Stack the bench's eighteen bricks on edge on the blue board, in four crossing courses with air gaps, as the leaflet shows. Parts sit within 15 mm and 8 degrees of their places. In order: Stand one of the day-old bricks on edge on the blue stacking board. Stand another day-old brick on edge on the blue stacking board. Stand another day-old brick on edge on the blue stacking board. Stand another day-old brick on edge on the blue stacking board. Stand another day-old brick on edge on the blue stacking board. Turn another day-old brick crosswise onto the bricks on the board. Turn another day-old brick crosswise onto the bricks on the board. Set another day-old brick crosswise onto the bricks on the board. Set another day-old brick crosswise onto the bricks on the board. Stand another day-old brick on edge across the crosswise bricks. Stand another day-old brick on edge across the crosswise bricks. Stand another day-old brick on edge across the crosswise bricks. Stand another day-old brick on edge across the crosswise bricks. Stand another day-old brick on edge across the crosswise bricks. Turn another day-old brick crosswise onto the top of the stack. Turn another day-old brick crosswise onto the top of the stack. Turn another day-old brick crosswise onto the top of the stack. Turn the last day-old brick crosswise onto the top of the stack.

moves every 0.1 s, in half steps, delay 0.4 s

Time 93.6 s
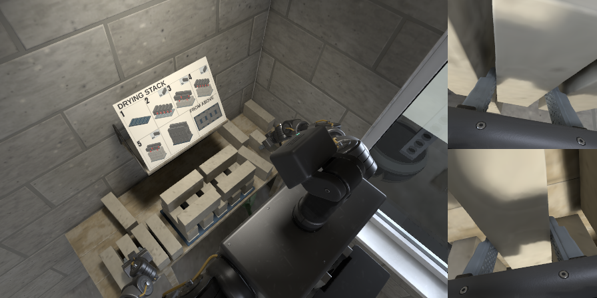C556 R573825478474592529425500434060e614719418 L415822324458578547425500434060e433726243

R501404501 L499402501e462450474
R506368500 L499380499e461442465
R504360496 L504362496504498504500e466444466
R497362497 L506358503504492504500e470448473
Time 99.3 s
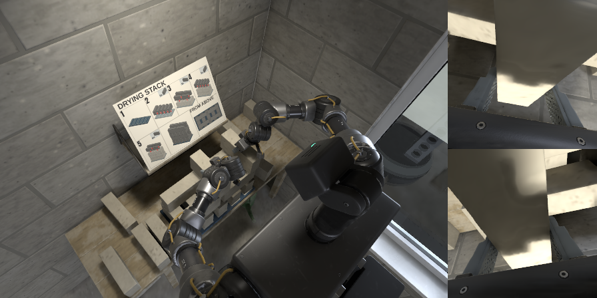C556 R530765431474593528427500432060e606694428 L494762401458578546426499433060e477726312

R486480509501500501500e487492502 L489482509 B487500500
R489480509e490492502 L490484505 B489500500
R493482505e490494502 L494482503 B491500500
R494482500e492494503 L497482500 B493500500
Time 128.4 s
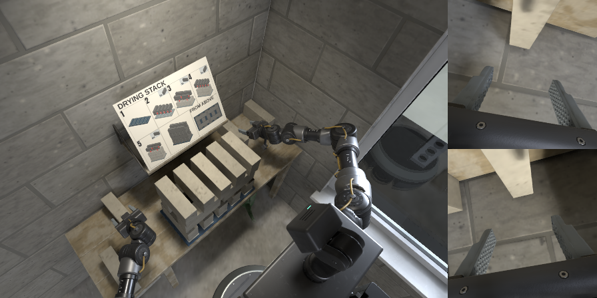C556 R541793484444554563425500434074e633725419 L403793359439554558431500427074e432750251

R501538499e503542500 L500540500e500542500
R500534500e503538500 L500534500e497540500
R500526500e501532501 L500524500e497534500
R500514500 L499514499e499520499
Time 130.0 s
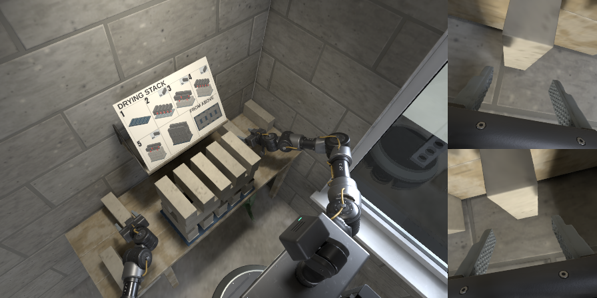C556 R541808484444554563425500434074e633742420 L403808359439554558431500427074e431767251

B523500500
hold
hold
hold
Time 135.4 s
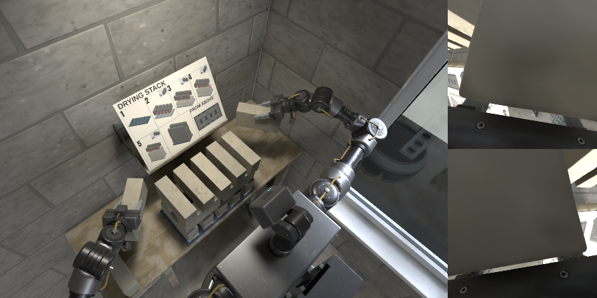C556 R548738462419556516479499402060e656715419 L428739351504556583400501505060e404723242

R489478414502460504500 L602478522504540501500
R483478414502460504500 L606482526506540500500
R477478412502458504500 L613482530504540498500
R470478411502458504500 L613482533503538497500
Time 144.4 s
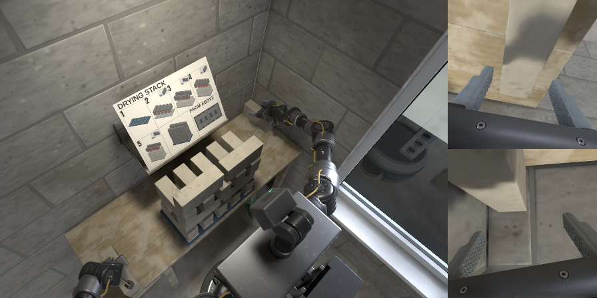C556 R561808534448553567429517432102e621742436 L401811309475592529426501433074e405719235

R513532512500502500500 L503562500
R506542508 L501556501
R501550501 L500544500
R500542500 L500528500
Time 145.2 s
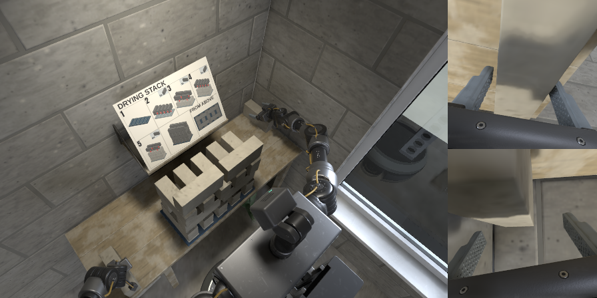C556 R564817537449553568428517433102e616748436 L401824310473592529426500433074e404725239

R500500500
hold
hold
R500500500500500500465
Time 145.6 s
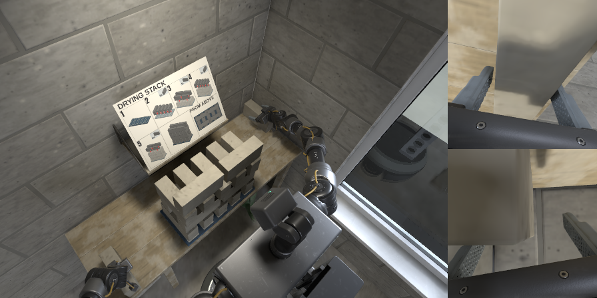C556 R564821537449553568428517433102e612752435 L401825310473592529426500433074e405726239

hold
hold
L500500500
hold
hold
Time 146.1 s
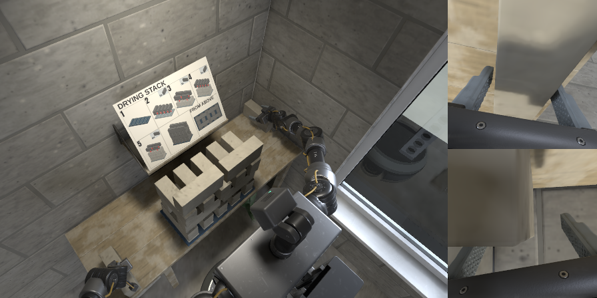C556 R564821537450553568428518433090e612752435 L401825310473592529426500433074e405726239

hold
R490510493
R488512492
R488516492
R490512493
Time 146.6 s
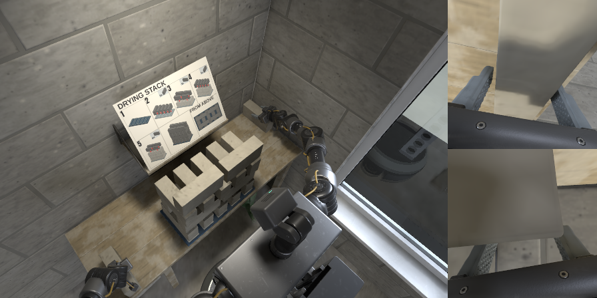C556 R565820537450553569428518433068e613752435 L401825310473592529426500433074e404726239

hold
hold
R491508495
hold
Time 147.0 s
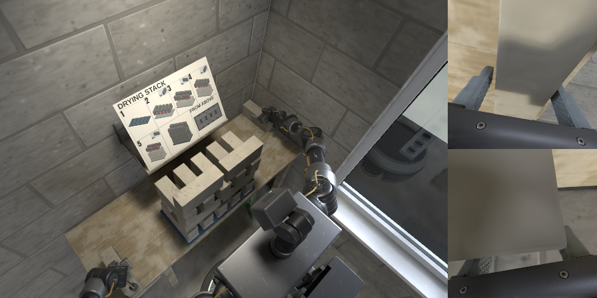C556 R564821537450553569428519433068e612752435 L401825310473592529426500433074e405726239

R493506496499500501460 L500500500500498500460
R493506496499500501460 L500500500500498500460
R493506496499500501460 L500500500500500500460
L500500500500500500460
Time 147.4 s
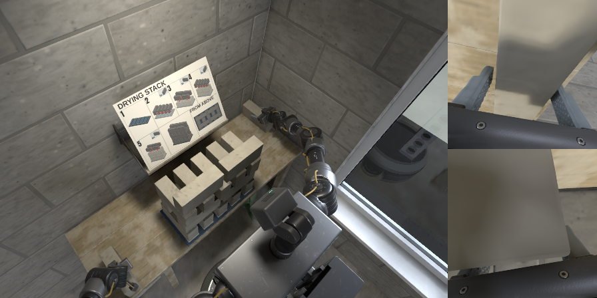C556 R564822537450553568428518433068e612753435 L401825310473592529426500433074e405726239

R493506496499500501490 L501500501500500500490
R493506496499500501490 L501500501500500500490
R493502496499500501490 L501498501500500500490
R497484497500500500500 L501484501
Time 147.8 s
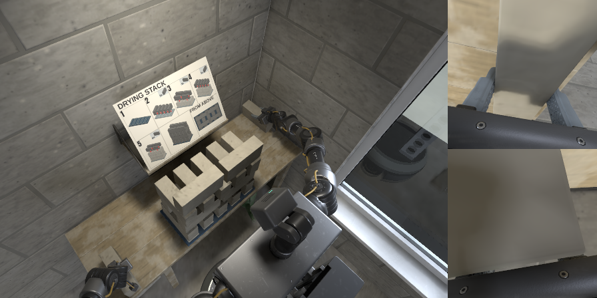C556 R564822537450553568428518433060e612753435 L401825309473592529426500433060e405726239

R500462497 L501466501
R500432492497498503500 L506436505500502500500
R498398482497494506500 L513404509503504500500e501448496
R498374460502488510500 L526386513504508501500
R497364435501480511500 L538368515504512504500
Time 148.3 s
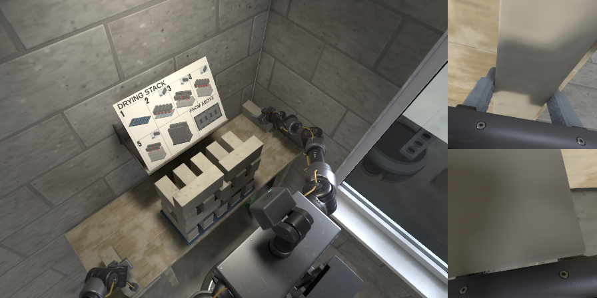C556 R564822536450553569428519433060e613752435 L401825309473592529426500433060e405726238

R491368421499472510500 L545368528504518504500
R485372419499466510500 L546372536506520503500
R482382416499462510500 L547384537504520501500e501432525
R480382417499460510500e551448476 L544382537504522501500e506426527
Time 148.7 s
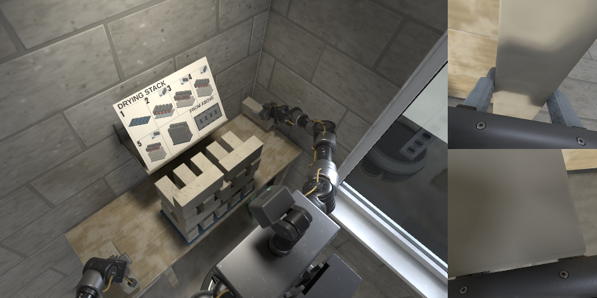C556 R563807531445556562432514428060e623742436 L405810312476593528424500435060e404719238

R482380416499460510500 L544380537504524504500
R483382417498458509500 L544380537504524504500
R483386417496458507500 L543380539506526503500
R482390422496458510500 L542382540504526501500
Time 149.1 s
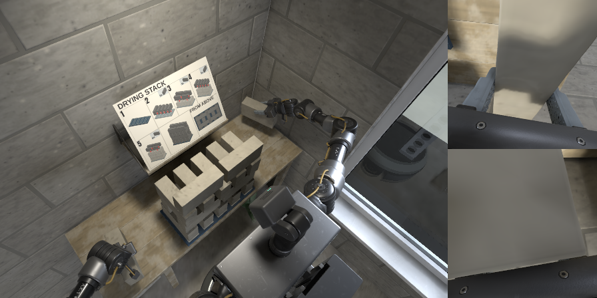C556 R560788515431556545450507414060e639729431 L413788319480593531416500446060e404707242

R481394423500460508500 L539380543506526503500e520432523
R482394424502458507500 L539380543504526504500e521432527
R482394427503458506500 L540380542506528503500e524436521
R482394427502460507500 L537386539504528501500e524442521
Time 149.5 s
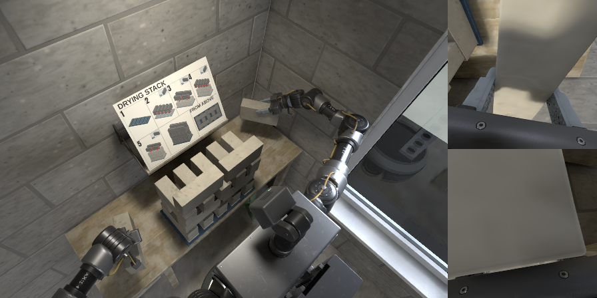C556 R557770499420557520476500403060e644722428 L422768327486593534408501461060e406694248

R479394425505458507500 L536402541504528501500e524446524
R479398425505458507500 L535426542506528503500e520458532
R479408427503460506500 L539452546504530501500e513474539
R478422429500462506500e464458513 L542470552504534501500e509484549
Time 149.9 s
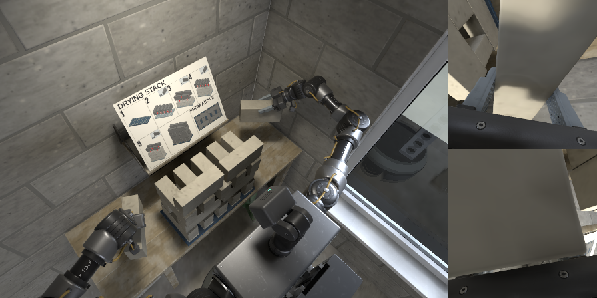C556 R554756486417556498501498400060e643717429 L428751335491593536403500477060e409682254

R477446428500462506500e469460510 L544482556503538500500e508488556
R475466426500460506500e472462507 L545482557503538500500e510490560
R471478419502458504500e469462507 L547482559503538500500e514490564
R463478415502460504500e468468509 L548480560503538500500e517490567
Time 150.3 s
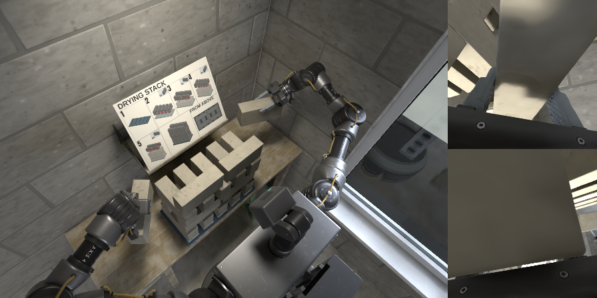C556 R550740473421556475529499404060e636709433 L435738345499593538400500497060e412675261

R450478409501468501500e481490507 L545482560503538500500e520490570
R436480404501480501500e488514508 L545480560501538501500e526488572
R422480405500488503500e486524509 L549482566503538500500e531488576
R414478414e475520513 L553480570503538500500e538488580
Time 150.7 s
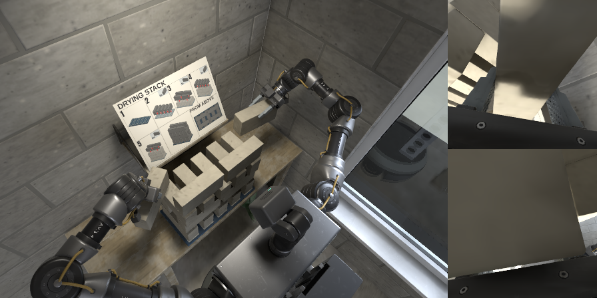C556 R543735457431554452557499418060e629702435 L444738360511592536404501528060e414674274

R409478428e455508516 L557482574503536500500e545490584
R405480438e442502520 L559484572503534500500e552490585
R411480452e437498519 L553488561503528500500e547494573
R427484464e444498514 L539492543503520500500e537498555
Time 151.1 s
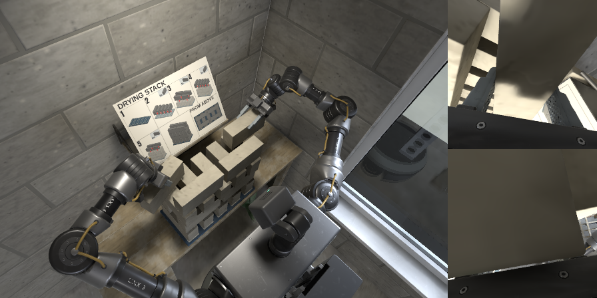C556 R529735440437554444566499425060e626704436 L453737374521593532415501553060e419672290

R454486477e459498509 L525496523501510501500e523500534
R471490482e473502506 L517498508501504501500e512502519
R489496488e490506502 L510504495e502506507
R501504490e500508500 L507506490e494508500
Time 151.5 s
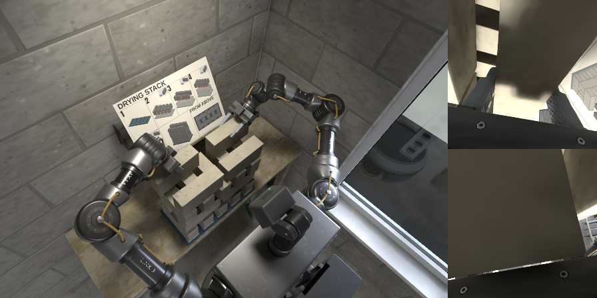C556 R512735430438555443567499426060e615706440 L463737388527592527428501570060e428672307

R507506493e506508500 L504506487e493506499
R505504494e506506500 L502504489501502499500e494506497
R505500494e503504500 L504500490e497504497
R505494494e503502500 L502496491e500502500
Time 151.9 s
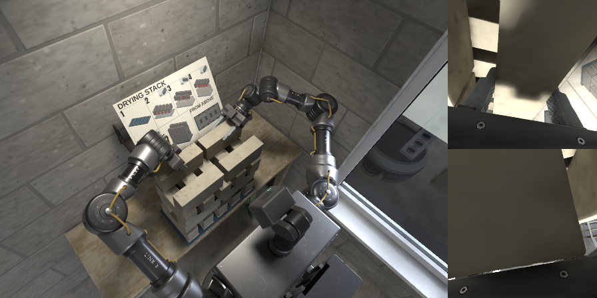C556 R504738427438555443567499426060e609707441 L466741393528592526432500573060e431674313

R505494494e499498501 Le499502499
Re497496500 Le499500499
Le499500499
Le499500499
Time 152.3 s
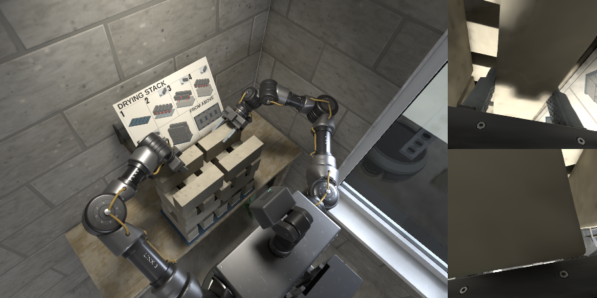C556 R504741427437553444567500425060e610709442 L466744393528592526432500573060e430676313

Le500500500
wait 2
R500500492503498497518 L503510494500500500518
Le500500500
hold
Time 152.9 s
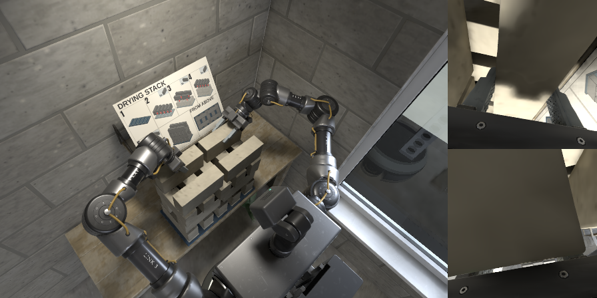C556 R504741427437553443567500425060e611710442 L467744393528592526432500574060e429676313

L498500496
hold
R501504501
R501492501499500501500 L499488501
R502476504499502501500 L497470503
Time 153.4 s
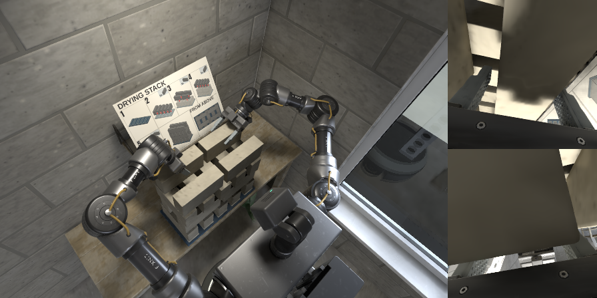C556 R504741426437554444567501426078e610709442 L467745392528592526432500574078e430675313

R500456506 L497448506
R500438506500502500500 L500430503
R507424507 L497418494
R519416512e510456492 L489412485
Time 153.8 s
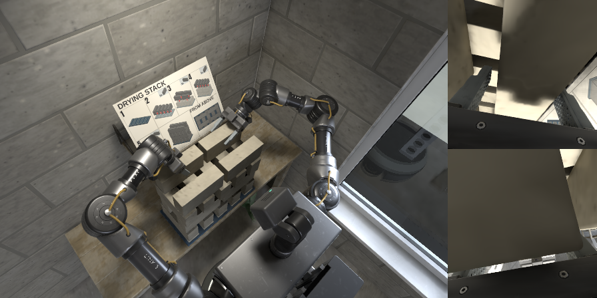C556 R504741426438554443567500426078e610709442 L467745392528592526432500574078e430675313

R535420521e516452488 L476416470
R554432533 L462426452
R570446545 L450446436
R578456551 L440460427
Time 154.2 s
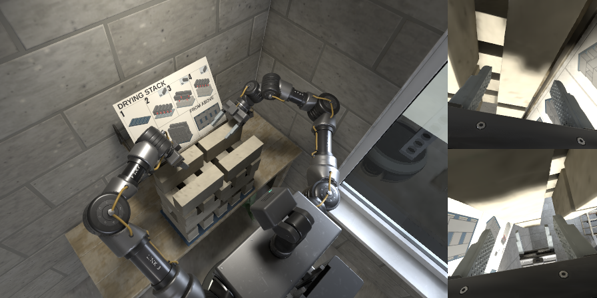C556 R505730428437553444566500425078e609705441 L466732392528592526432500574078e433669311

R576464550 L438470425499500501500e476480425
R567472542 L443478432e483482433
R555476534e515456481 L456480447
R541484526e508458483 L468486460
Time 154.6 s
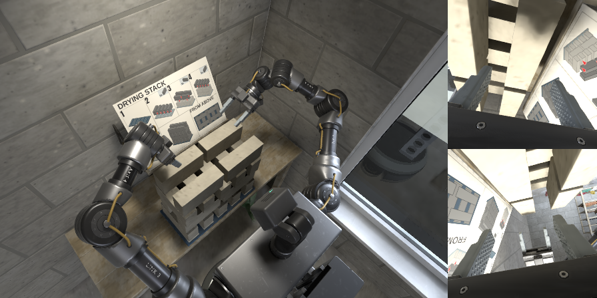C556 R515716434436553444566500425078e614696438 L460718384528592526432500574078e433661302

R525490517e505468486 L480492474
R510496509
R503500503500500500500 L497500497
hold
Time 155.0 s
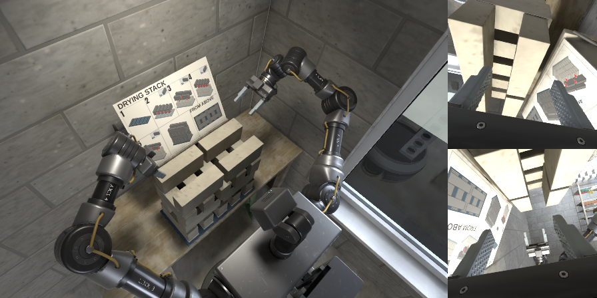C556 R529710443436553444566500425078e618689435 L448713370528592526432500574078e429658288

hold
hold
hold
hold
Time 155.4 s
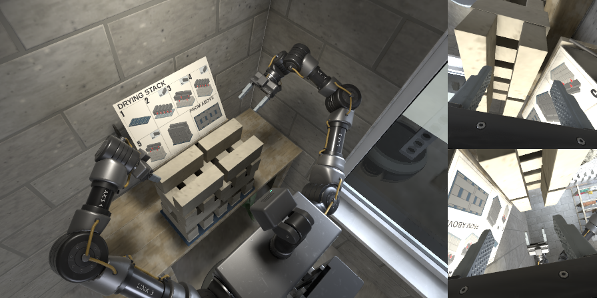C556 R532708445436553444566500425078e619684433 L446712367528592526432500574078e428658285

hold
hold
hold
hold
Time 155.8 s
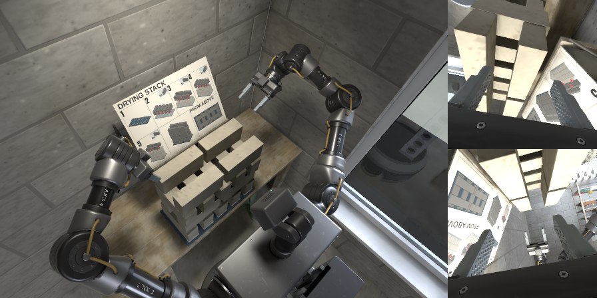C556 R532708445436553444566500425078e619685433 L446712367528592526432500574078e428658285

hold
hold
hold
hold
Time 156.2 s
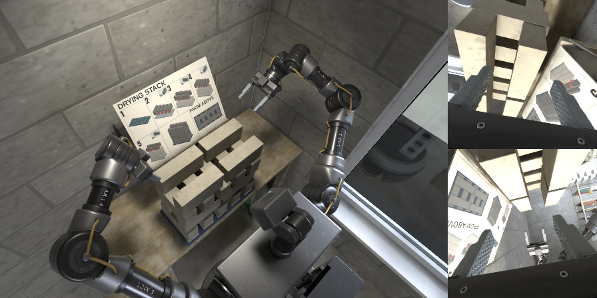C556 R532708445436553444566500425078e619685433 L446712367528592526432500574078e428658285

hold
hold
hold
hold
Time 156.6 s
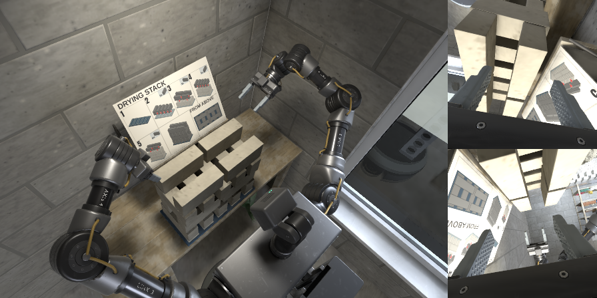C556 R532708445436553444566500425078e619685433 L446712367528592526432500574078e428658285

done
